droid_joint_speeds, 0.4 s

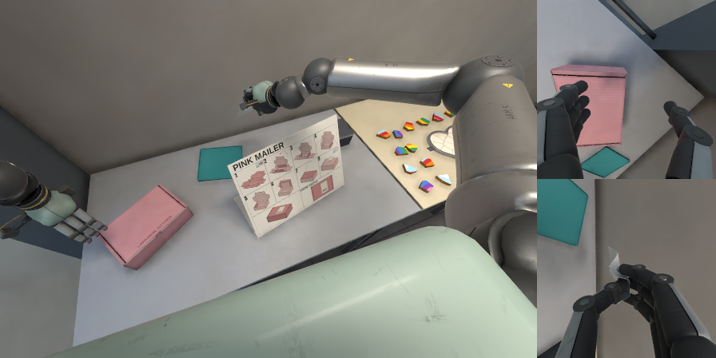R joints 88 48 -97 103 -31 -32 110, 724 -150 293, 78 26 -58, 55 18 82, 0, tips 0 -6 143, 23 -1 144, 0 6 147, -23 -2 144. L joints 109 65 -123 105 -70 -4 -16, 500 426 178, 10 8 -99, 81 58 13, 110, tips 0 65 145, 23 -62 147, 0 -62 147, -23 -63 147. Torso joints 800. Base. Head -17 56. Camera 123 -20 734, 53 -16 -83, -30 -96 0

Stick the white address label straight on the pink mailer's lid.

[-0.04, -0.40, -0.01, 0.07, 0.00, -0.30, 0.15, 1.00, 0.000, -0.003, 0.003, 0.000, 0.000, 0.000, 0.000, 0.000, 0.000, 0.000, 0.000, 0.000, 0.00, 0.01, 0.00, 0.01, 0.00, 0.00, 0.00, 0.13, 0.000, 0.000, 0.000, 0.000, 0.000, 0.000, 0.000, 0.000, 0.000, 0.000, 0.000, 0.000, 0.000, 0.000, 0.000, 0.000, 0.00, 0.00]
